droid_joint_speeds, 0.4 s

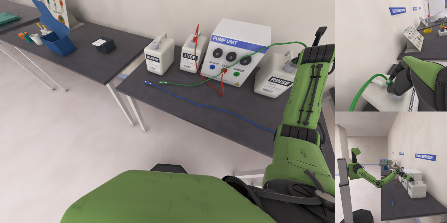R joints 43 43 78 -74 103, 655 -583 228, 81 -10 -57, -15 -99 -3, 4, tips 11 33 124, 16 59 125, 6 45 62, -10 43 56. Torso joints 607. Base. Head 4 58. Camera 119 7 548, 53 4 -85, 7 -100 0

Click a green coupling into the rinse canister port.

[-0.02, -0.01, -0.03, 0.04, 0.01, 1.00, -0.001, 0.002, -0.001, 0.000, 0.000, 0.000, 0.000, 0.000, 0.000, 0.000, 0.000, 0.000, 0.000, 0.000, 0.000, 0.000, 0.00, 0.00]
